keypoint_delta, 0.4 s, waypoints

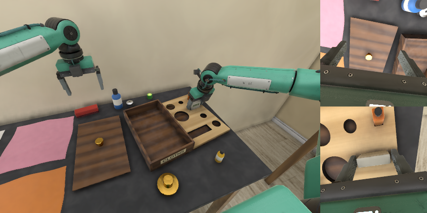R 182 480 580, -13 97 23, 88 1 47, 72. L -295 319 481, 0 100 0, 94 0 35, 110. Base. Head -20 40. Camera 526, 0 65 76, 100 0 0

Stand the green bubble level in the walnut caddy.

R501481500500500500500500499 L500500500500499500500499500 B501499500 E500500
